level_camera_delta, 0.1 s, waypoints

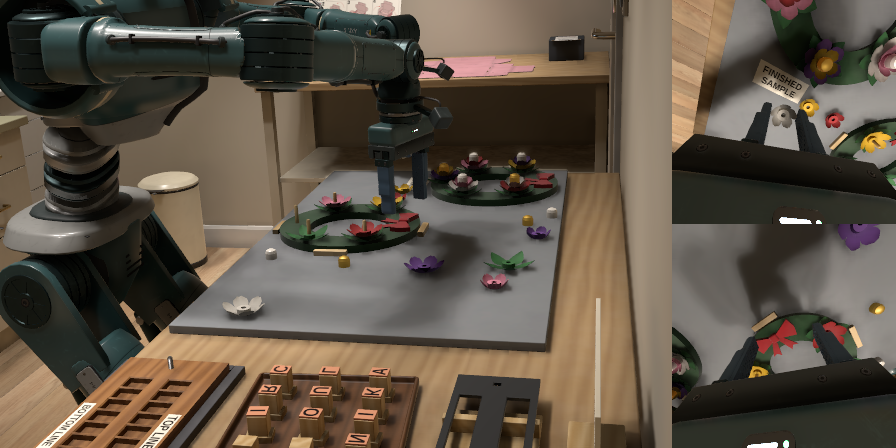R 79 379 1350, 0 100 0, -60 0 -80, 77. L 100 369 1657, 0 100 0, -1 0 -100, 35. Base. Camera 453, -2 29 96, 100 7 0

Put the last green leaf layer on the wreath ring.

R566506418499520500500 L476496399501518500499 B500499500
